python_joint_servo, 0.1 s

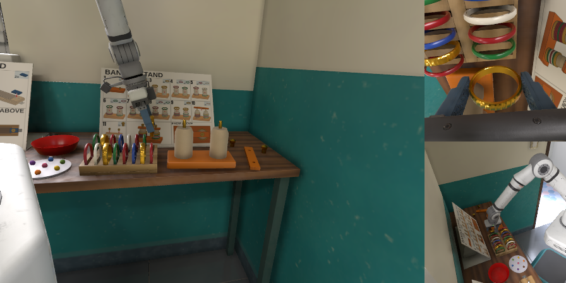R joints -47 41 102 -30 36 100, 492 364 108, 27 -14 -95, 48 88 0, 67. Torso joints 489. Base. Camera 164 -290 302, 64 70 -32, 75 -66 7
arm.servo_j([-0.817, 0.719, 1.783, -0.526, 0.622, 1.743])
arm.gripper.move(0.067)
torso.move(0.489)
base.move(0.000, 0.000, 0.000)

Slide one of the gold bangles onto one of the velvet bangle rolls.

arm.servo_j([-0.767, 0.631, 1.803, -0.342, 0.625, 1.605])
arm.gripper.move(0.064)
